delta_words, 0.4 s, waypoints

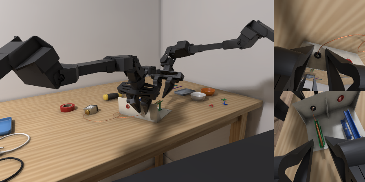R 91 261 785, -30 82 -49, -82 4 56, 27. L 13 279 671, 20 93 30, -83 0 56, 26. Camera 1126, -1 29 96, 100 3 0

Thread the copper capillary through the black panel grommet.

R right 14 up 51 away 31 cw 2 open 3 L left 8 up 63 near 12 tipaway 1 open 3
